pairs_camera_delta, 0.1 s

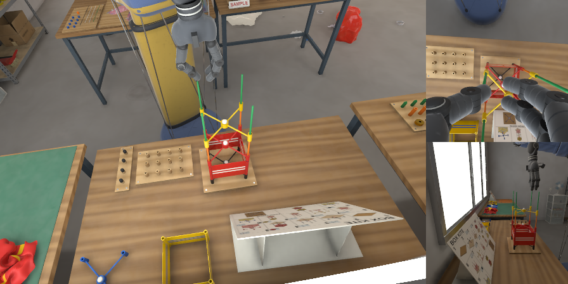R -30 -205 680, 12 53 84, 98 -18 -3, 14, tips 0 -20 177, 15 17 178, -15 17 178. Base. Camera 869, -7 -60 -80

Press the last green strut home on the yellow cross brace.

position x=+0 y=+3 z=+4 rotation rx=+0.1 ry=+0.3 rz=-0.2 grip=+5 thumb thumb_x=+0 thumb_y=-6 thumb_z=+3 index index_x=+0 index_y=+1 index_z=+0 middle middle_x=+0 middle_y=+0 middle_z=-1 | base forward=+0 left=+0 turn_left=+0.0
